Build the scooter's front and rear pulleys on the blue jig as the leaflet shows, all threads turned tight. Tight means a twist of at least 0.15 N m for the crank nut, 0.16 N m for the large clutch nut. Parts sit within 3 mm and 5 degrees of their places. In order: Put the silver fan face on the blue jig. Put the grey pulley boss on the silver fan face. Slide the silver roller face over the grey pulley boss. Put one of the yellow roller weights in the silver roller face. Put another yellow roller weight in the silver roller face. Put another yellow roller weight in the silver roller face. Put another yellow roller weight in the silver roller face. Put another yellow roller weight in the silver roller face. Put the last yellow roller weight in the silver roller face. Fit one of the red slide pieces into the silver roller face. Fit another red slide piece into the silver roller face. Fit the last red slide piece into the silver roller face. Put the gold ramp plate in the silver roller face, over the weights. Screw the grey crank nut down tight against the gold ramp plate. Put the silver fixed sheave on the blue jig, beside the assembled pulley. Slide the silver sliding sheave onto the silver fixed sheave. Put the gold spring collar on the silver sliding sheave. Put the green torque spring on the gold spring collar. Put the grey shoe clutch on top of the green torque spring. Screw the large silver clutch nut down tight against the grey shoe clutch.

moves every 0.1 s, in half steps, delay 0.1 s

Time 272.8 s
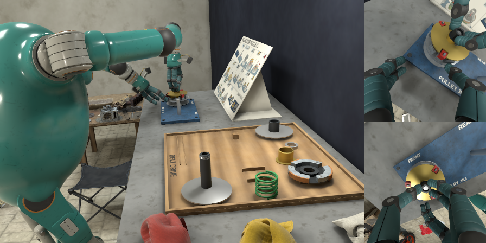C520 R486588603501600498460499408010t500486645i512512647m488514647e480532529 L468601604567572521552476418079t500549645i512452647m488452647e369548636

R494500503501512501500
R494500503501512501500
R494500503501514501500 Lt500498501
R494500503501512501500
R494500503503508500500
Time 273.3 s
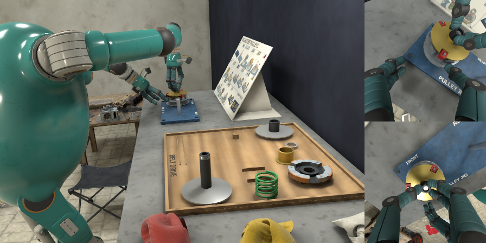C520 R486588603501600498451498413010t500486645i512512647m488514647e480532530 L468601604567572521552476418079t500549646i512452647m488452647e369548636

Lt500498500
hold
R494500503503502503500
hold
hold
